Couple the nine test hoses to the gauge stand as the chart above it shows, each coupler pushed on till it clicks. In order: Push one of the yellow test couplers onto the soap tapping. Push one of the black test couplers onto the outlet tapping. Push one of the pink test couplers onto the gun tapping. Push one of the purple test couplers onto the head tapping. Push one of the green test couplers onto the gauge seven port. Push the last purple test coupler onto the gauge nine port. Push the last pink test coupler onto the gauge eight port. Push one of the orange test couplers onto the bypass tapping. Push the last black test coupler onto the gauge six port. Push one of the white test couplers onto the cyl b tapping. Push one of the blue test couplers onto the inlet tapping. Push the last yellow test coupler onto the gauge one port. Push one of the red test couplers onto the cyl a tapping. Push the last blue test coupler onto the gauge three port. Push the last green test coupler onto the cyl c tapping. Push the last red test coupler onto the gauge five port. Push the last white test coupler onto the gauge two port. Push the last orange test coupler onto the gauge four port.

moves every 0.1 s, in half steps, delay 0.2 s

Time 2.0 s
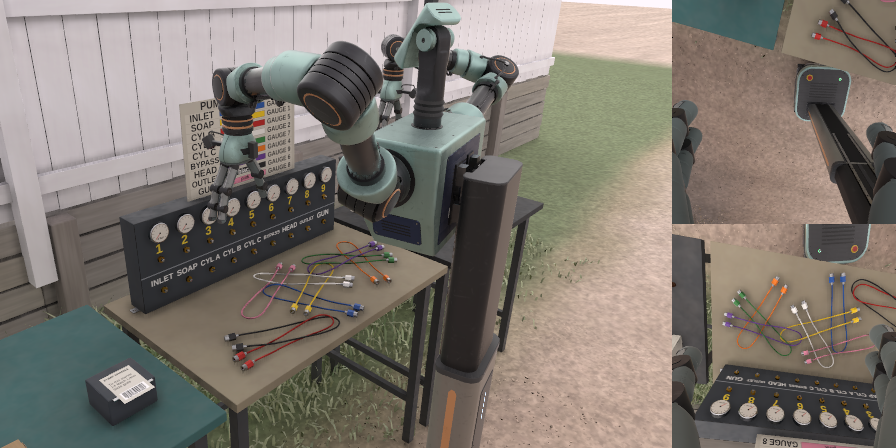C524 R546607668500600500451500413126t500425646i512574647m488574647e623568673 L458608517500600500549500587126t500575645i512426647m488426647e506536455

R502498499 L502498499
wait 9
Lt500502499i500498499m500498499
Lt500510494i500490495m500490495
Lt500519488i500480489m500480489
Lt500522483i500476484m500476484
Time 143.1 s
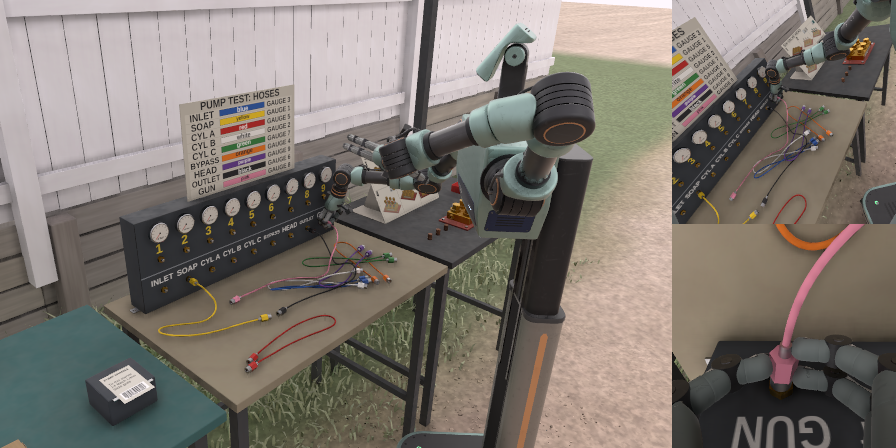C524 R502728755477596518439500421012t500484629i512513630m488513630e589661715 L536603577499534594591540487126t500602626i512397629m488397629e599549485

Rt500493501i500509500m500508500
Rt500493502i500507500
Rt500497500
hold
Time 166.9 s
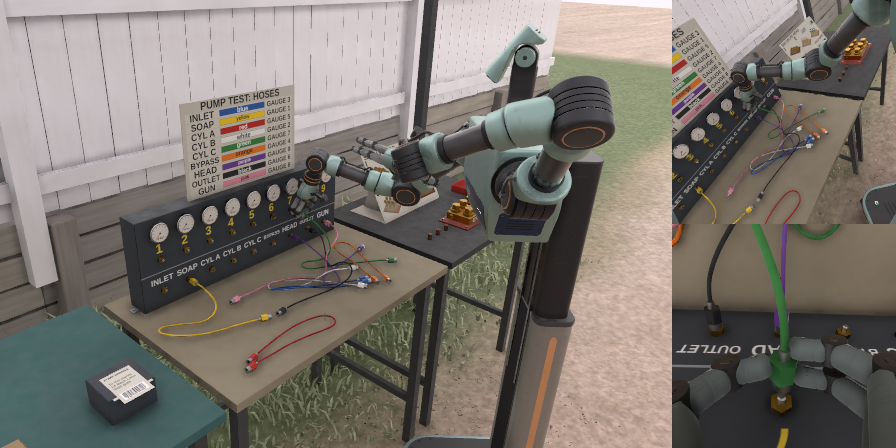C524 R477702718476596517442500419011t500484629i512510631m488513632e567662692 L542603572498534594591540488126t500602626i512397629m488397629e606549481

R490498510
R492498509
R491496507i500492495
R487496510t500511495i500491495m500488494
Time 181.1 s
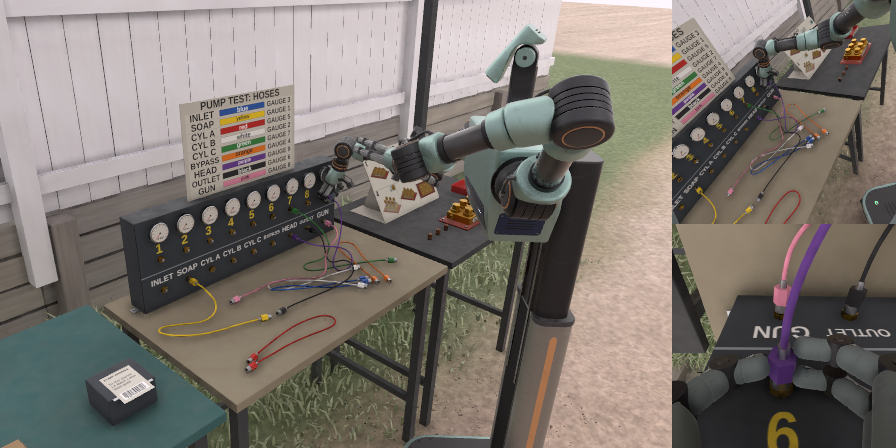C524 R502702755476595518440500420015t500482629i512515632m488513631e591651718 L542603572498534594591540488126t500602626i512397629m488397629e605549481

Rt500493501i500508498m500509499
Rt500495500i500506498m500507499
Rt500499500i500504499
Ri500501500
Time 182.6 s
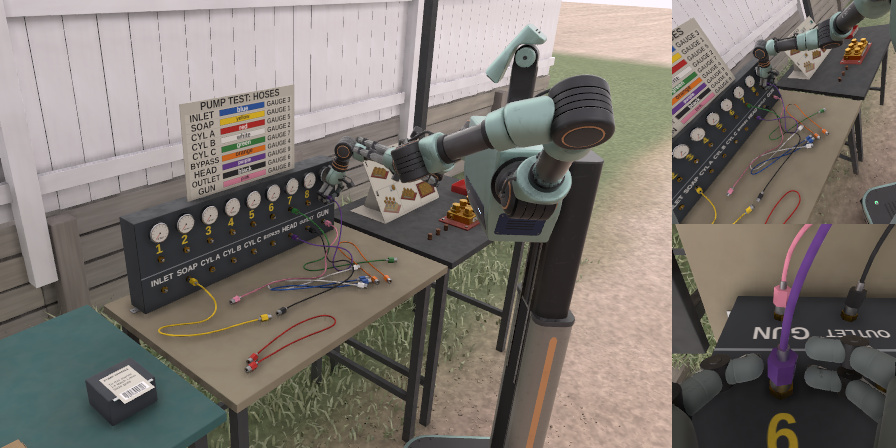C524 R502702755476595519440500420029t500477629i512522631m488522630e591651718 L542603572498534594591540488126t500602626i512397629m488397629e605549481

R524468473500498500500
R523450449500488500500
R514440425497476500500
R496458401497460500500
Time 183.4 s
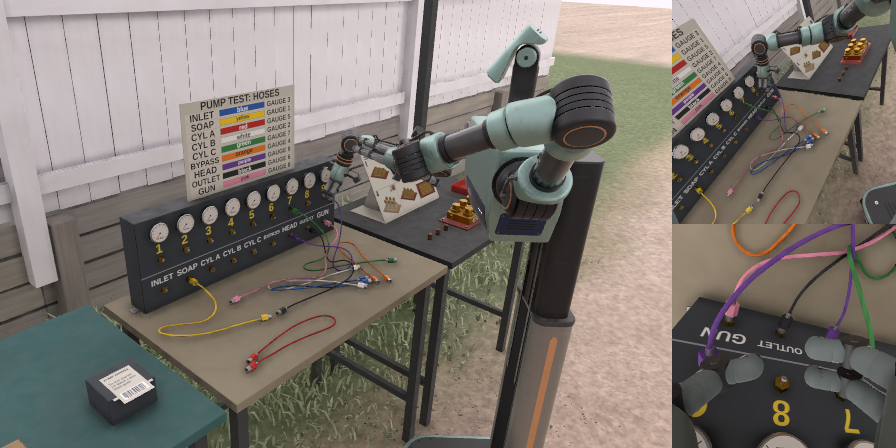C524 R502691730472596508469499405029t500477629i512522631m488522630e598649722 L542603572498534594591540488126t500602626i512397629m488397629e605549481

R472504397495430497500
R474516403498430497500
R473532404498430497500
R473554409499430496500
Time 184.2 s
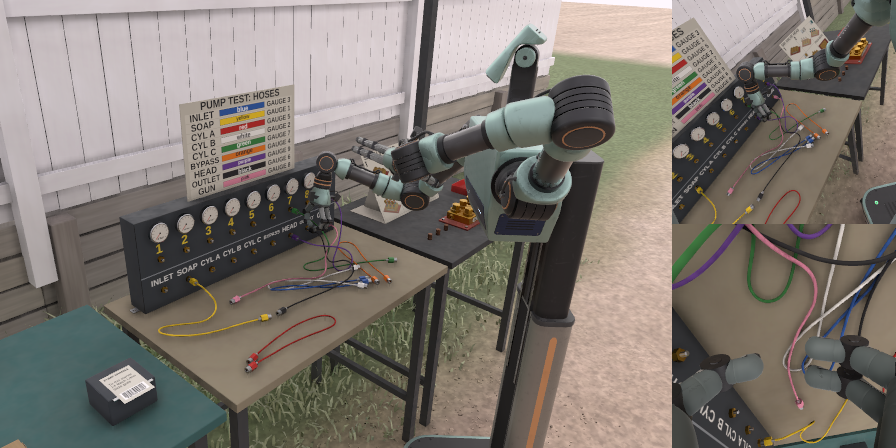C524 R489705688486597479565493425029t500477629i512522631m488522630e576667693 L541603572498534594591540488126t500602626i512397629m488397629e605549481

R494544474500484500500
R498520488501492502500
R502506496
hold
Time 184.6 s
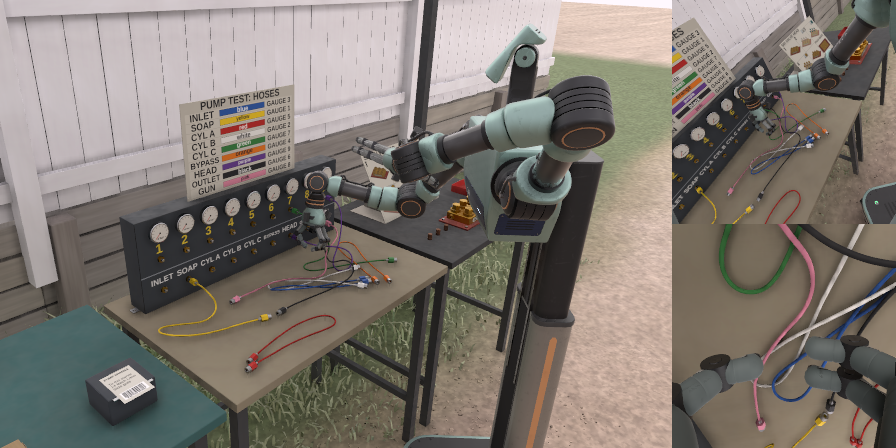C524 R487718680491597476579493439029t500477629i512522631m488522630e571670683 L542603572498534594591540488126t500602626i512397629m488397629e606549481

hold
hold
hold
R501498502
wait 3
B502502500
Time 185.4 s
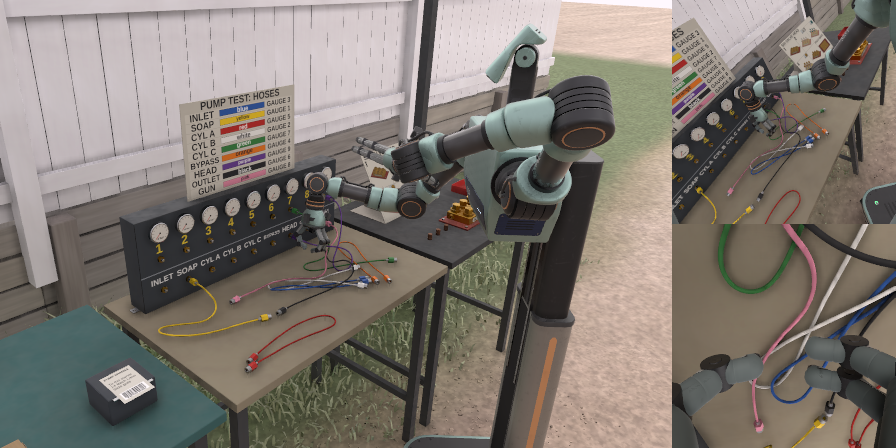C524 R487719680490597477580494440029t500477629i512522631m488522630e571670682 L542603572498534594591540488126t500602626i512397629m488397629e606549481

B508508500
B517516500
R498498497 B526525500
B533531500
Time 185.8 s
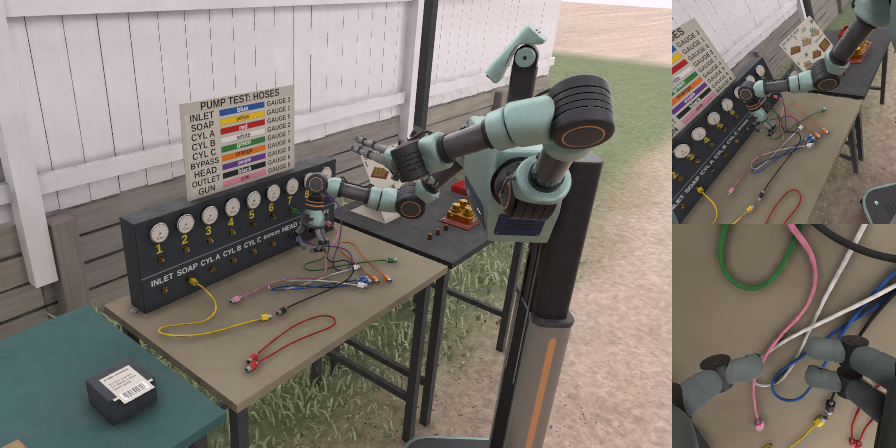C524 R486718679490597476580494440029t500477629i512522631m488522630e570670681 L541603571498534594591540488126t500602626i512397629m488397629e604549480

B540538500
B545542500
B546544500
B547544500
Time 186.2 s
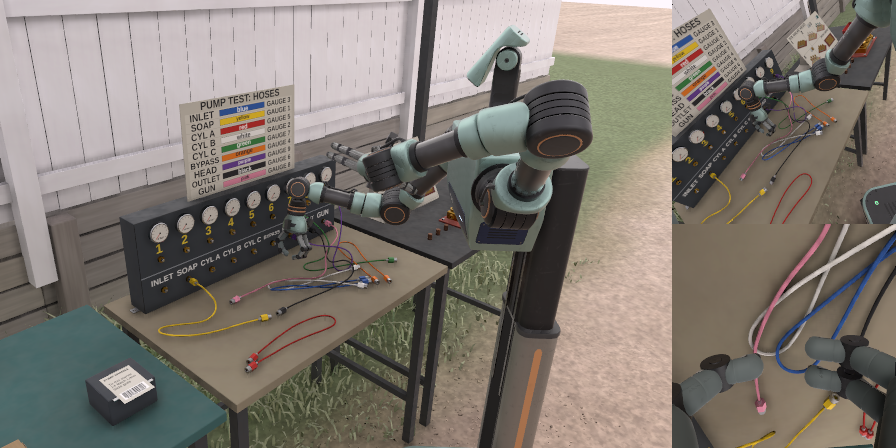C524 R469718664490597477580494440029t500477629i512522631m488522630e556670668 L524603556498534594591540488126t500602626i512397629m488397629e590549467

B546544499
B544542499
B540538500
B534532500
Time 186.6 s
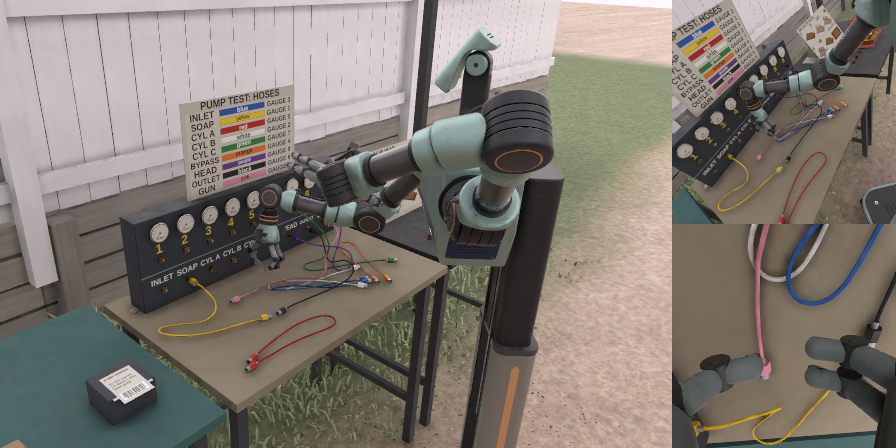C524 R449719646490597477579494440029t500477629i512522631m488522630e536670650 L504603537498534594591539488126t500602626i512397629m488397629e570549449

B526525500
B518518500
B509509500
hold
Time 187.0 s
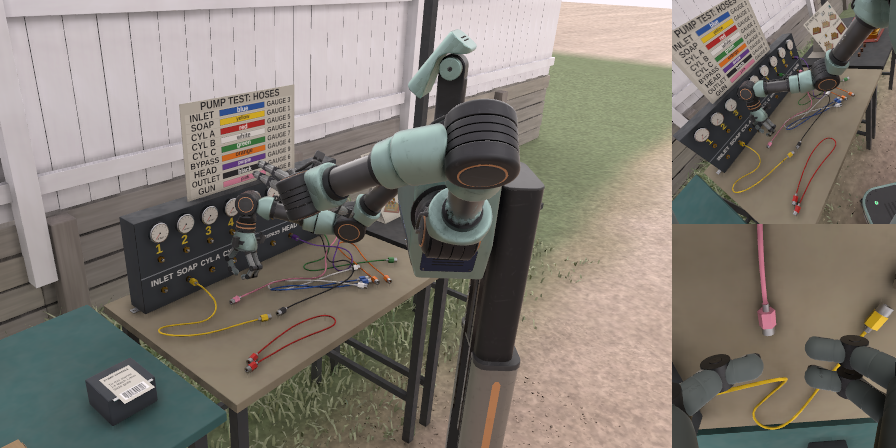C524 R435719632491597477579494440029t500477629i512522631m488522630e521670636 L489604523498534594591539488126t500602626i512397629m488397629e555549434

hold
hold
hold
hold
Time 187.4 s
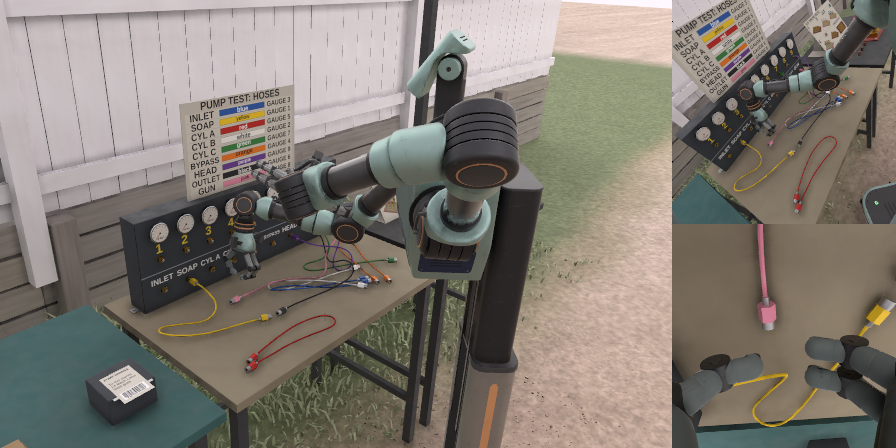C524 R435718632490597477579494440029t500477629i512522631m488522630e519670634 L490603524498534594591540488126t500602626i512397629m488397629e553549432

hold
hold
hold
hold
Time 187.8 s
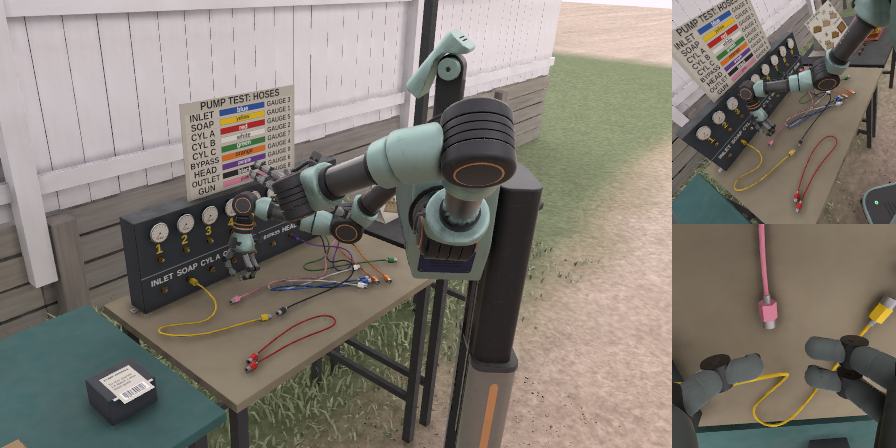C524 R434719632490597477579494440029t500477629i512522631m488522630e518670634 L488603523498534594591539488126t500602626i512397629m488397629e552549432

R503500500
R500508500
R497520500
R494534502
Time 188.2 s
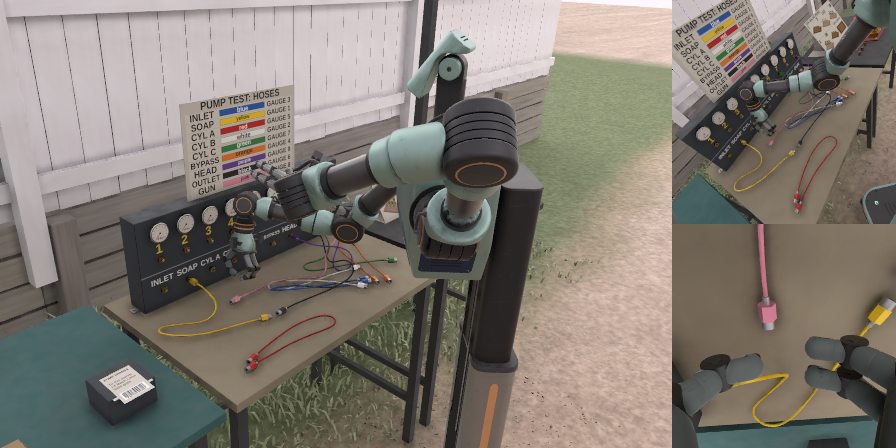C524 R434719632490597477579494440029t500477629i512522631m488522630e519670634 L489603523498534594591540488126t500602626i512397629m488397629e553549432

R492546503500502500500
R494556505
R492560503500502500500
R496556501
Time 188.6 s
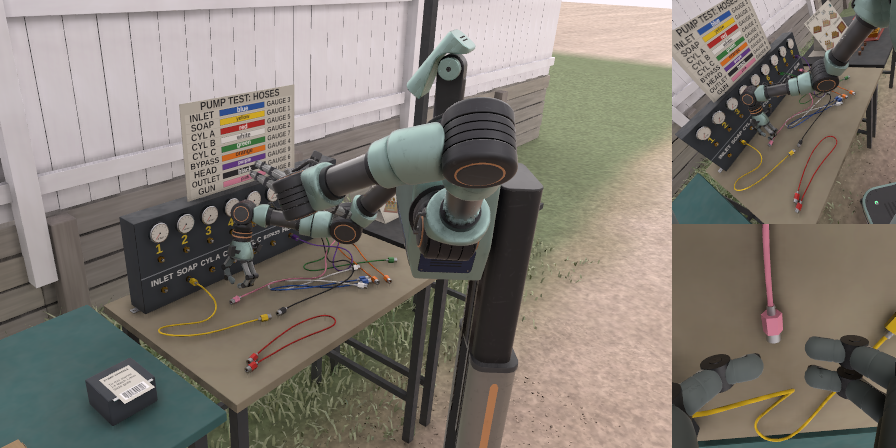C524 R433727632491597477579493439029t500477629i512522631m488522630e517670632 L489603523498534594591540488126t500602626i512397629m488397629e553549432

R500546500
R503534500
R501520502
hold
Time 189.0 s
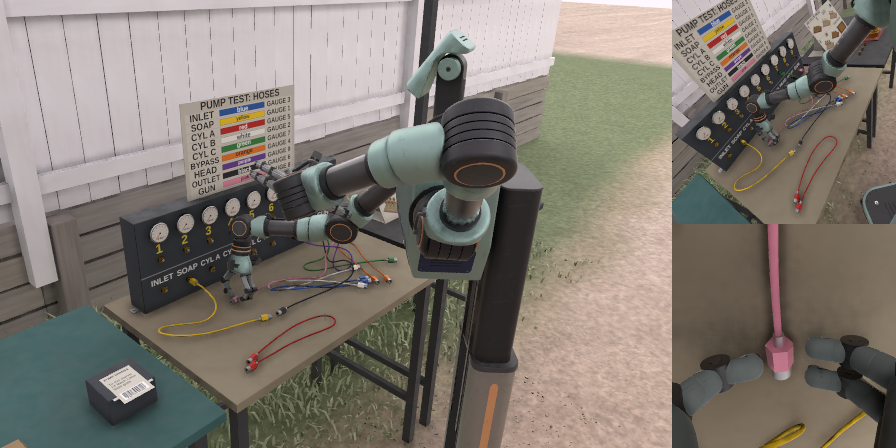C524 R432739633491597477579493439029t500477629i512522631m488522630e514668630 L489603523498534594591540488126t500602626i512397629m488397629e553549432

R503500500
hold
Rt500504500i500496500m500496500
Rt500505500i500495500
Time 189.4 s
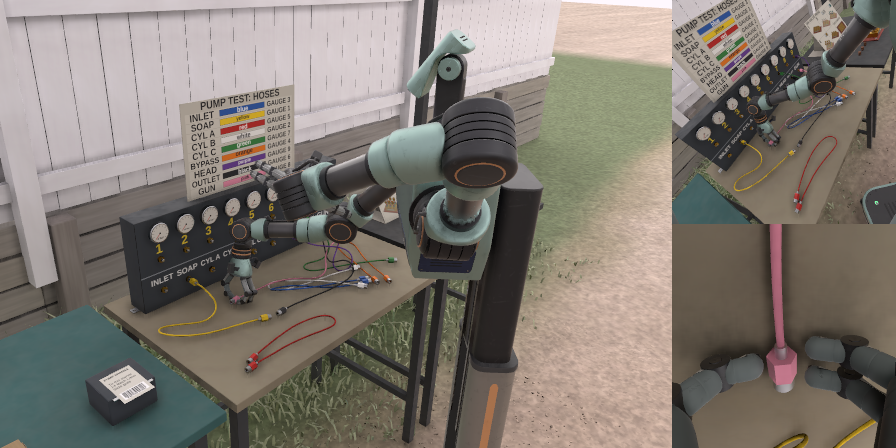C524 R432741633490597477579493439029t500477629i512522630m488522630e514668629 L489603523498534594591540488126t500602626i512397629m488397629e553549432

Ri500495500m500495500
Rt500503500i500495500m500495500
Ri500495500m500495500
Rt500503500i500495500m500495500
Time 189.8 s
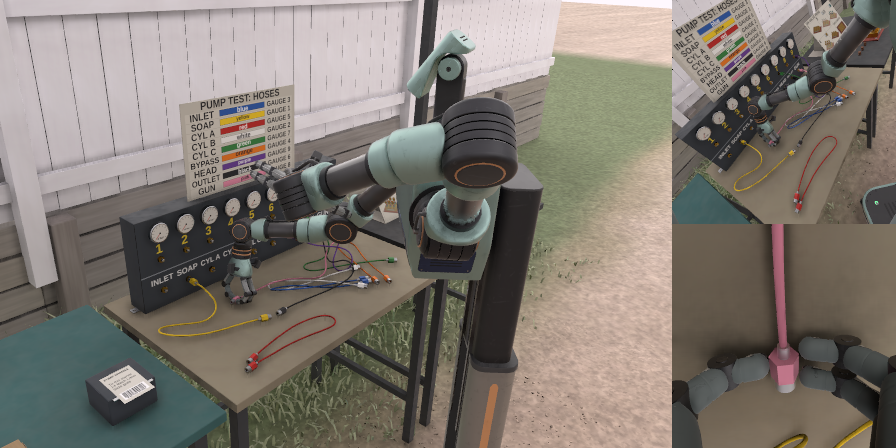C524 R432741633490597477579493439020t500481629i512518630m488518630e514668629 L489603523498534594591540488126t500602626i512397629m488397629e553549432

Rt500499500i500499500m500501500
Rt500504497i500496498m500497498
Rt500510493i500492495m500492495
Rt500512493i500491495m500491495
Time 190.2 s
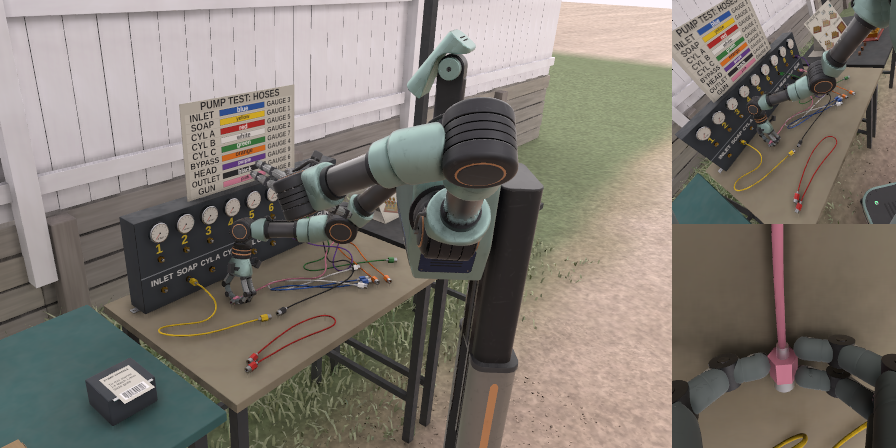C524 R432741633490597477579493439017t500481630i512515631m488515631e514668629 L489603523498534594591540488126t500602626i512397629m488397629e553549432

Rt500507496i500495497m500493497
R502498499t500508497i500493497m500491497
hold
Rt500509496i500492497m500491496
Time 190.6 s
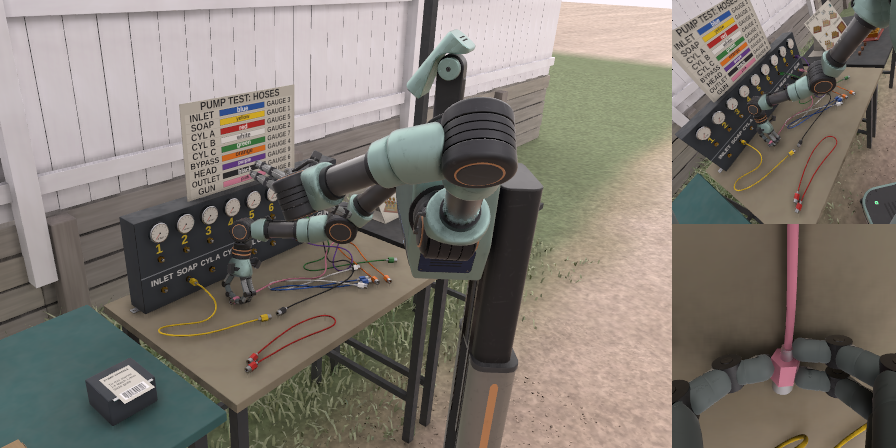C524 R432741633490597477579493439012t500485627i512513629m488514630e514668629 L489603523498534594591539488126t500602626i512397629m488397629e553549432

hold
Rt500510495i500491496m500490495
hold
R503488500t500511495m500489495
R502468503i500490496
R506444513500506500500t500512494i500490495m500488494
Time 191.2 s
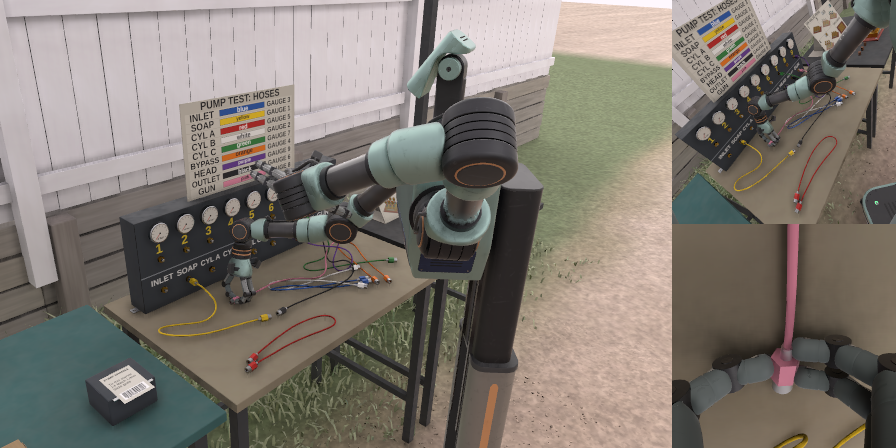C524 R432741633490597477579493439011t500485628i512512630m488514630e514668629 L489603523498534594591540488126t500602626i512397629m488397629e552549432

R515422529500516500500i500489495
R527412550501528502500i500489494m500487493
R535412569501542502500t500514492i500488493m500486492
R539418581501552502500i500487493
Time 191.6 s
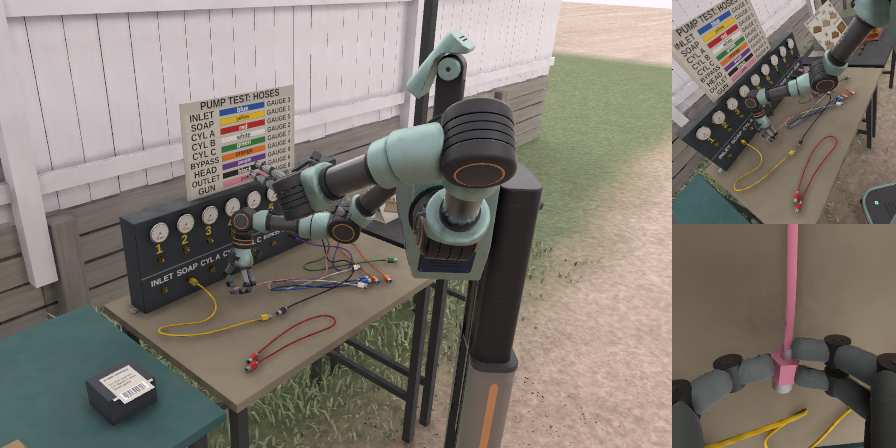C524 R433730636489597478575493434011t500485628i512512631m488514631e517670633 L488603523498534594591539488126t500602626i512397629m488397629e553549432

R540418586501558502500
R539422584500560500500
R540422586500560500500
R538426580502552499500
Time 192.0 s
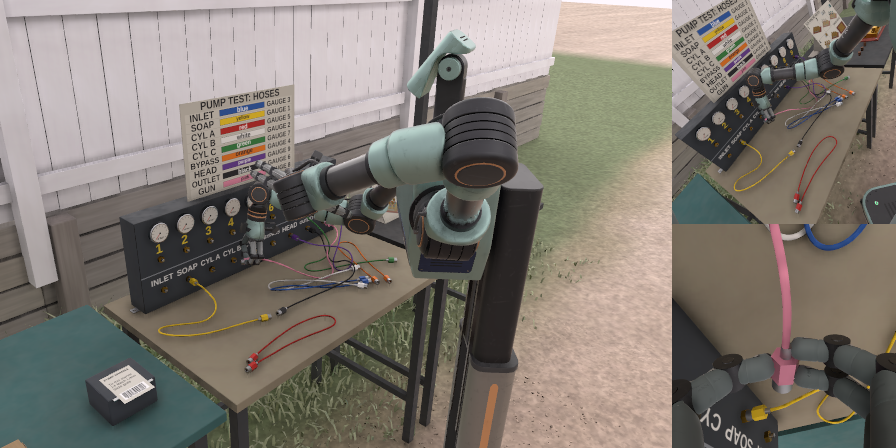C524 R440713652481597485548496412011t500485628i512512631m488514631e529668649 L489603523498534594591540488126t500602626i512397629m488397629e553549432

R537428575503544500500
R530440560502532499500
R521458542500518500500
R511474524500508500500
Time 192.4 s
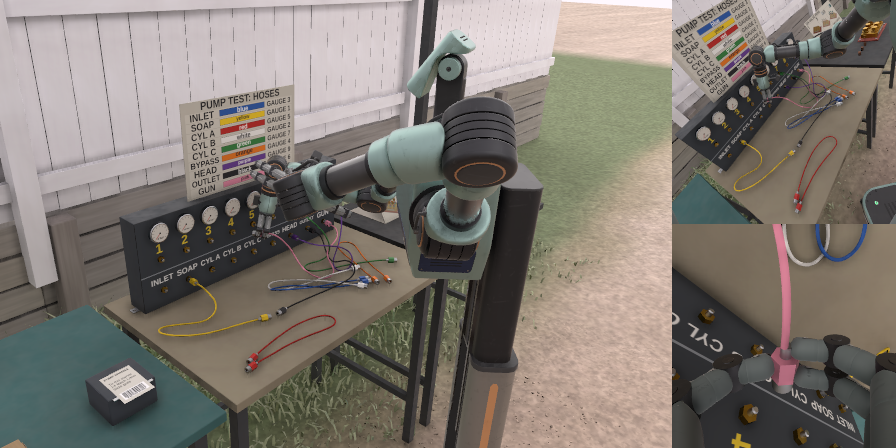C524 R448697669476597495510497401011t500485628i512512631m488514631e539657666 L489603523498534594591540488126t500602626i512397629m488397629e552549432

R507488509
hold
R502498499
hold
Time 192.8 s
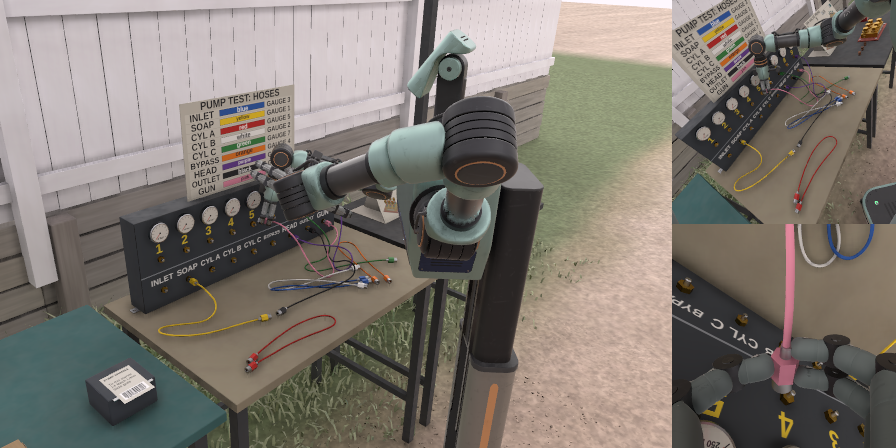C524 R451691676476597497502497400011t500485628i512512631m488514631e542651671 L489603523498534594591540488126t500602626i512397629m488397629e552549432

B497498500
B488493500
B474486500
B462479500
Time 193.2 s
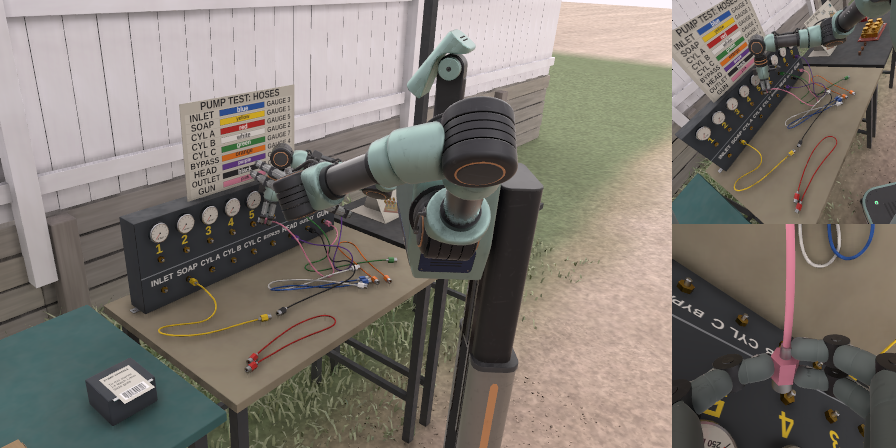C524 R451691676476597497502497400011t500485628i512512631m488514631e542651671 L489603523498534594591539488126t500602626i512397629m488397629e553549433

B454474500
B449471500
B449472501
B453474501
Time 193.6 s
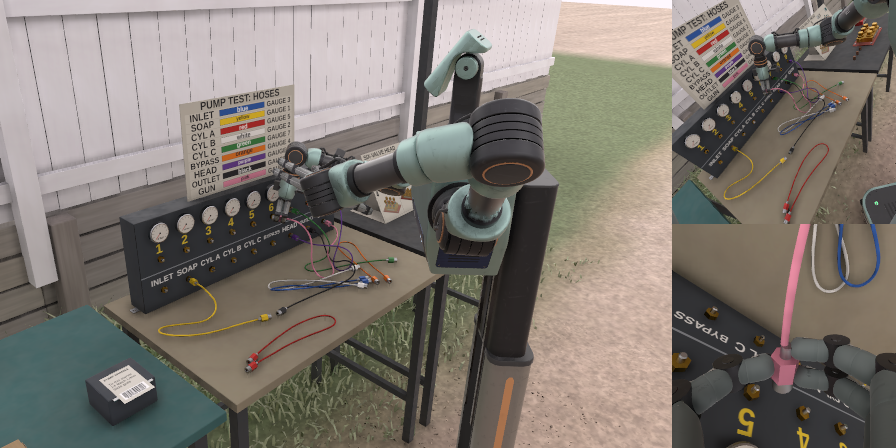C524 R465691683477597497502498400011t500485628i512512631m488514631e558650680 L503603531498534594591539488126t500602626i512397629m488397629e568549440

B462479500
B473485500
B486492500
hold
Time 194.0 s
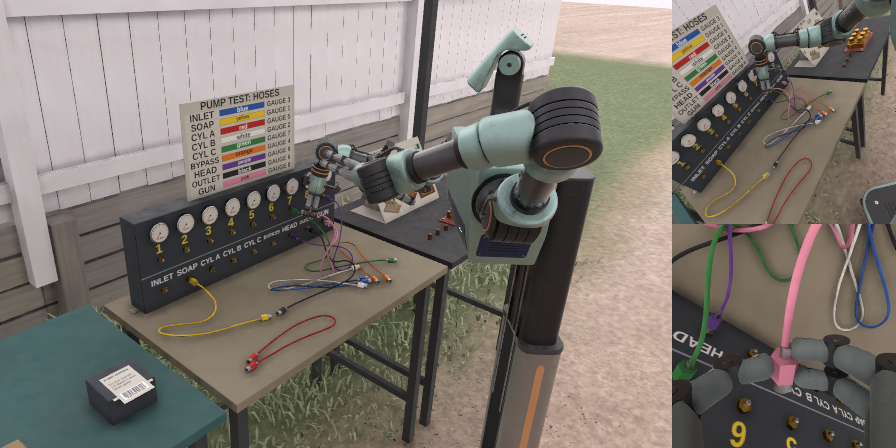C524 R487691695476597497502497400011t500485628i512512631m488514631e577651690 L525603543498534594591540488126t500602626i512397629m488397629e587548451

hold
hold
hold
hold
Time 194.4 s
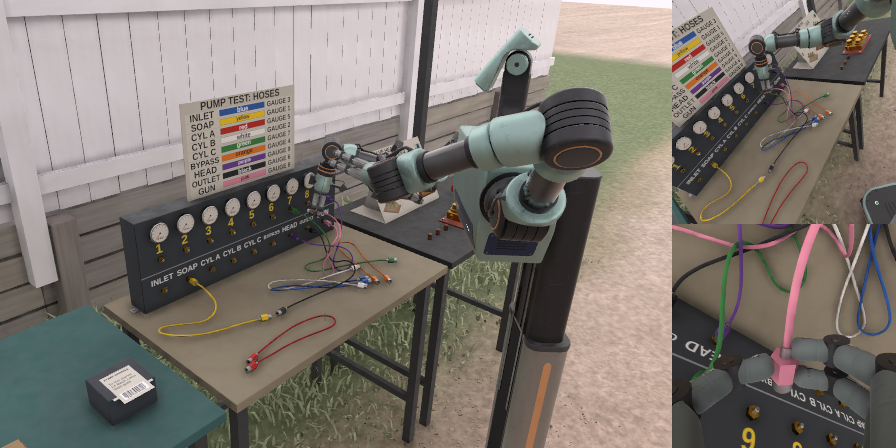C524 R489691696476597497502497400011t500485628i512512631m488514631e580651692 L528603544498534594591540488126t500602626i512397629m488397629e591549453

hold
hold
hold
hold
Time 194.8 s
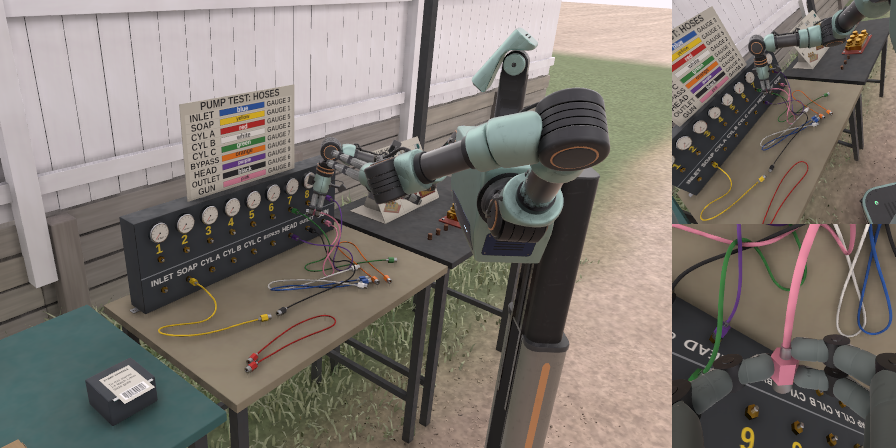C524 R489691697476597497502497400011t500485628i512512631m488514631e581651692 L528603544498534594591540488126t500602626i512397629m488397629e591549453

hold
hold
hold
R512496518500506500500
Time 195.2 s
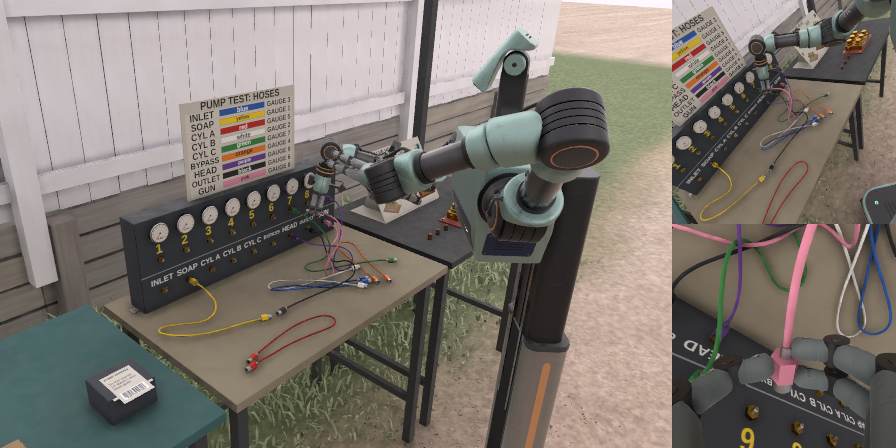C524 R489691696476597497502497400011t500485628i512512631m488514631e581651692 L527603544498534594591539488126t500602626i512397629m488397629e591549453

R521498539500512500500
R533498568503528500500
R541500587503542500500
R544514598503554500500 L504498499
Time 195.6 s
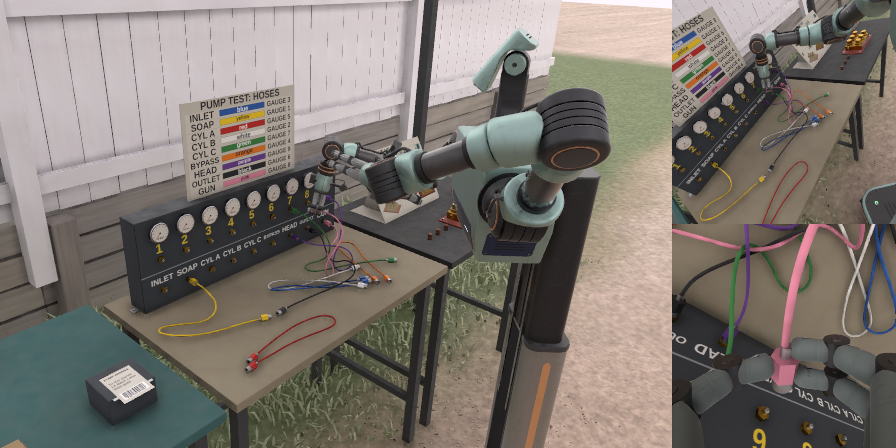C524 R492691702476597499496497400011t500485628i512512631m488514631e585645696 L527603544498534594591540488126t500602626i512397629m488397629e591549453

R539532597503560500500
R510542587503552500500
R482546573502538499500
R469534548502520499500
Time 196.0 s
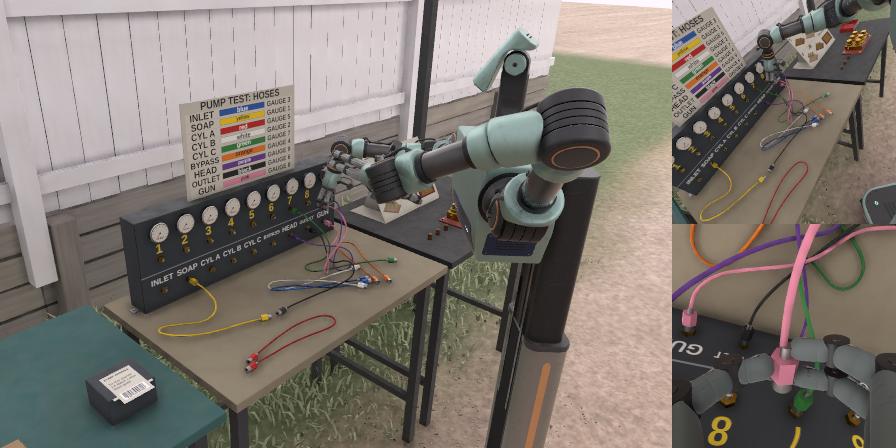C524 R499695720478597508462499408011t500485629i512512631m488514631e590638701 L528603544498534594591540488126t500602626i512397629m488397629e591549453

R470516526
R483500511
hold
hold
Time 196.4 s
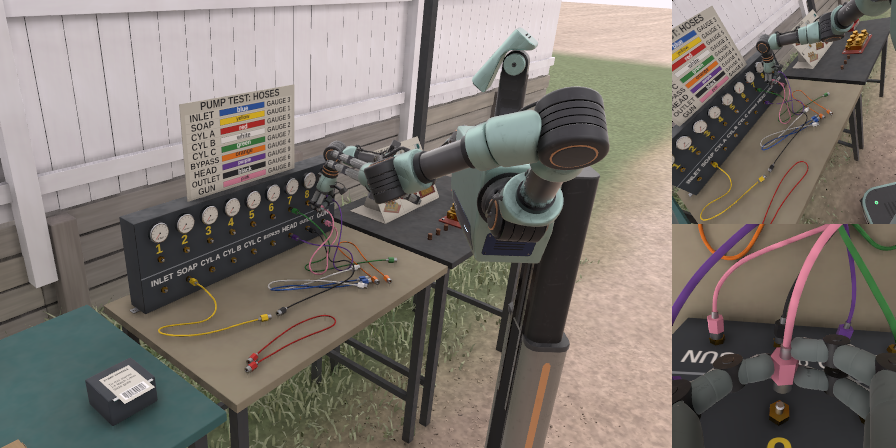C524 R494702733480597512446500416011t500485629i512512631m488514631e579647694 L527603544498534594591539488126t500602626i512397629m488397629e591549453

hold
R502498499
hold
R499500498
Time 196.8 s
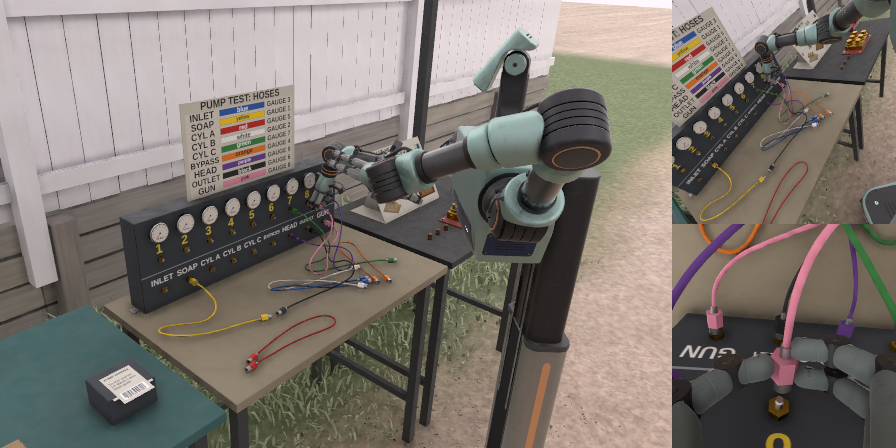C524 R494702733480597513446500416011t500485629i512512631m488514631e578648693 L528603544498534594591540488126t500602626i512397629m488397629e591549453

R500498497
hold
hold
hold
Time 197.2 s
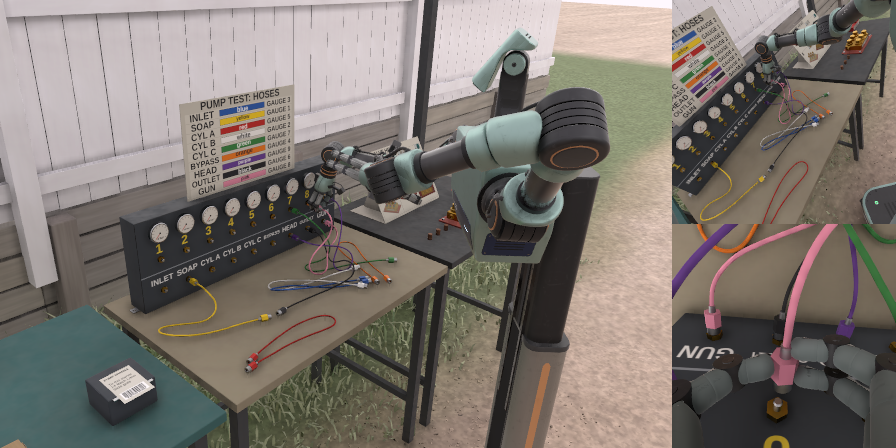C524 R493702733480597513446500416011t500485629i512512631m488514631e578648693 L527603544498534594591539488126t500602626i512397629m488397629e591549453

hold
R495496507499500498500
R489494512498502497500
R486496511498502497500
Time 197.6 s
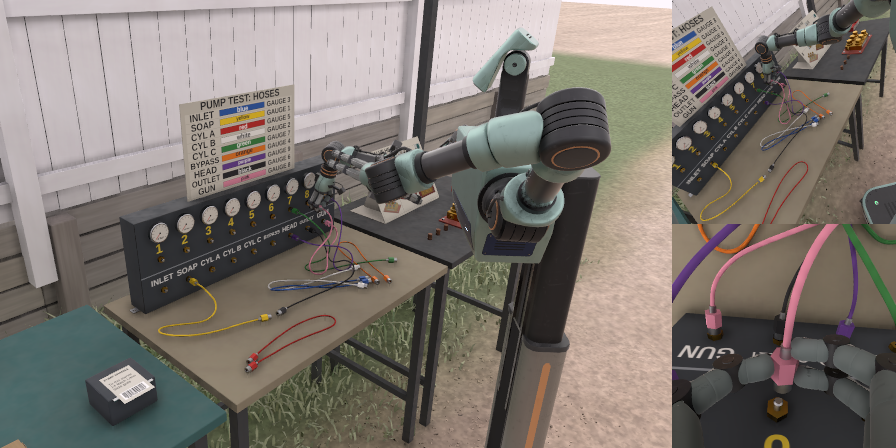C524 R493702733480597513446500416011t500485629i512512631m488514631e578648693 L528603544498534594591540488126t500602626i512397629m488397629e591549453

R487496510
R492496509
R492496506500500500500
R491496507
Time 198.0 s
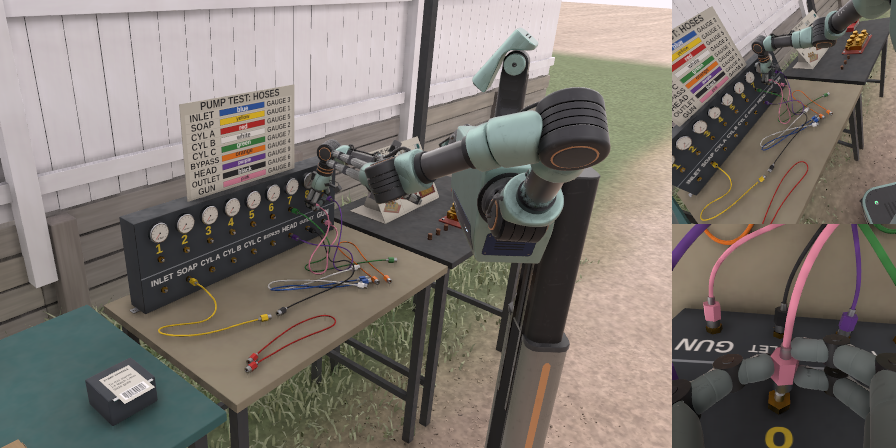C524 R490702736482598512445500416011t500485629i512512631m488514631e571648691 L527603544498534594591539488126t500602626i512397629m488397629e591549453

R490496510
R487498510
R486498511
R484498512
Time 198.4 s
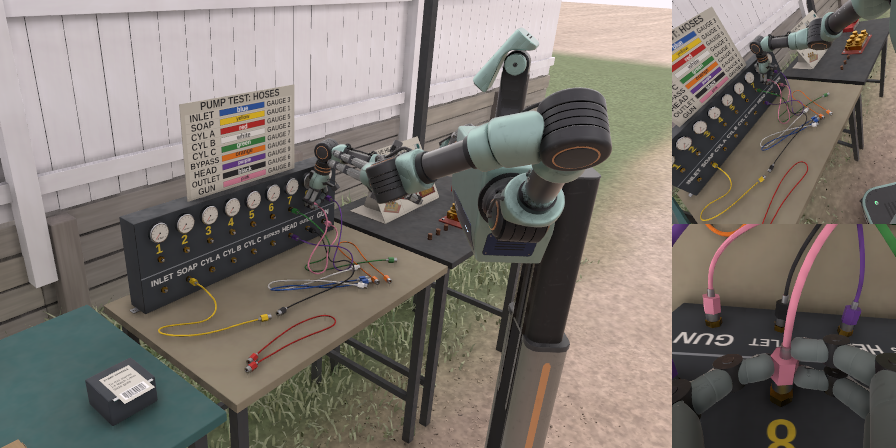C524 R489702737482598511445500416011t500485629i512512631m488513631e566647689 L528603544498534594591540488126t500602626i512397629m488397629e591549453

R483498514
R487498510
hold
R493498508
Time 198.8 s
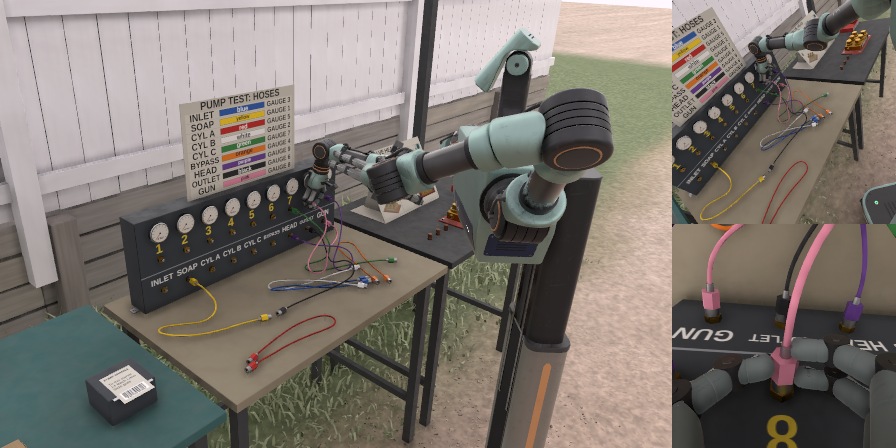C524 R488702738483598511445500416011t500485628i512512631m488513631e563645688 L528603543498534594591540488126t500602626i512397629m488397629e591549453

R498498501
R503498498
R508498494
hold
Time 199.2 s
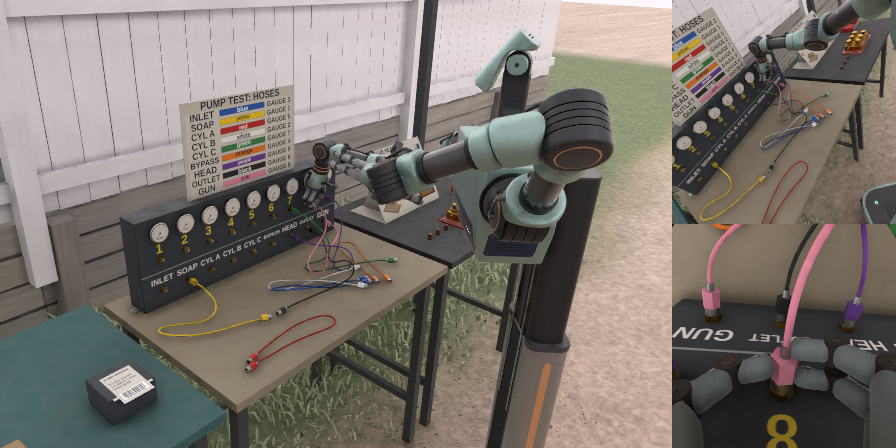C524 R488702738483598512445500416011t500485629i512512631m488513631e564646688 L528603544498534594591540488126t500602626i512397629m488397629e591549453

R507498492
hold
hold
R505496496500500500500
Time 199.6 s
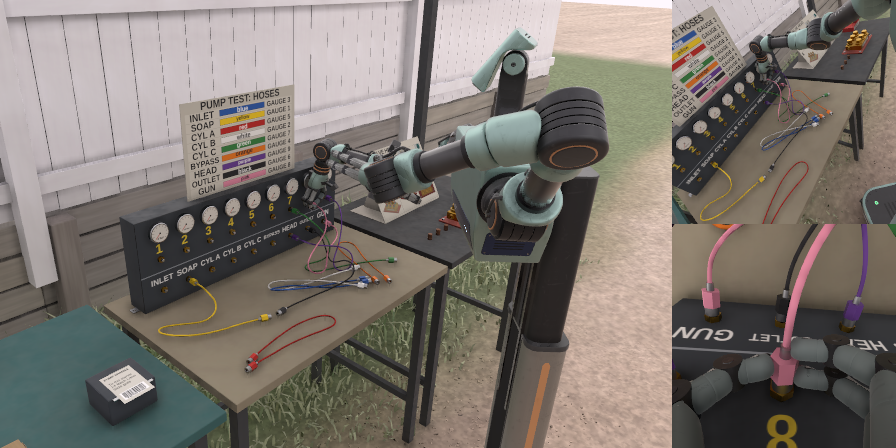C524 R488702738482598512445500416011t500485629i512512631m488513631e566647689 L527603544498534594591539488126t500602626i512397629m488397629e591549453

hold
R505496496
hold
R503496498
